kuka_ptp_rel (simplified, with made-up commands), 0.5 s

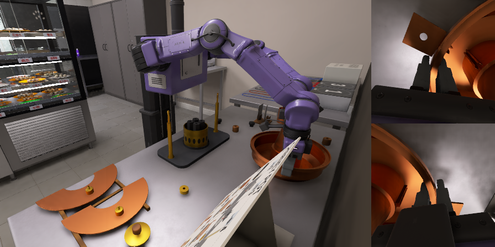R joints 110 -11 -15 60 39 -62 0, 631 -232 63, 0 0 -100, 14 -99 0, 16. L joints 93 1 61 53 87 82 32, 596 15 62, 0 1 -100, 15 -99 0, 16. Torso joints 725. Base. Camera 647 -817 455, -52 75 -41, 83 56 -2

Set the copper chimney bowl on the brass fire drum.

R: PTP_REL {A1 4.56, A2 -0.53, A3 0.52, A4 4.51, A5 0.07, A6 -0.03, A7 -0.72}
R: GRIP(0.0)
L: PTP_REL {A1 3.25, A2 1.61, A3 0.51, A4 4.24, A5 0.01, A6 1.35, A7 1.52}
L: GRIP(0.0)
